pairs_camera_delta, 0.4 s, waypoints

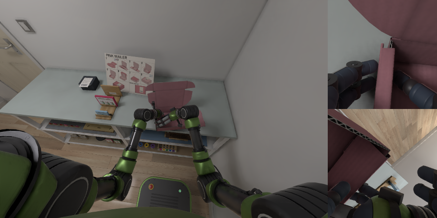R -23 78 788, -81 37 46, -35 32 -88, 79, tips 0 -48 145, 12 50 147, -12 46 146. L -60 40 902, -5 6 100, 99 -11 6, 16, tips 0 19 145, 12 -13 146, -12 -14 147. Base. Head 7 54. Camera 1586, 0 -58 -81

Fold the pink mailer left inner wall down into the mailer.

R: position x=-12 y=+3 z=+2 grip=-15 thumb thumb_x=+0 thumb_y=+8 thumb_z=+0 index index_x=+0 index_y=-8 index_z=+0 middle middle_x=+0 middle_y=-8 middle_z=+0 | L: position x=+0 y=+0 z=+0 grip=-2 thumb thumb_x=+0 thumb_y=-1 thumb_z=+0 index index_x=+0 index_y=+0 index_z=+0 middle middle_x=+0 middle_y=+1 middle_z=+0 | base forward=+0 left=+0 turn_left=+0.0 | head pan=-0.1 tilt=+0.0
